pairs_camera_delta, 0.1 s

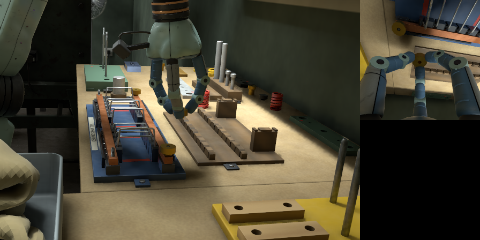R 0 -22 736, 9 93 34, 11 -35 93, 20, tips 0 -18 146, 16 9 146, -15 9 146. Base. Camera 304, 7 -95 -30

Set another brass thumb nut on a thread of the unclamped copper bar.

position x=-43 y=+7 z=-35 rotation rx=+0.1 ry=-5.6 rz=-0.6 grip=-15 thumb thumb_x=+0 thumb_y=+10 thumb_z=-5 index index_x=-13 index_y=-8 index_z=-7 middle middle_x=+12 middle_y=-8 middle_z=-6 | base forward=+0 left=+0 turn_left=+0.0
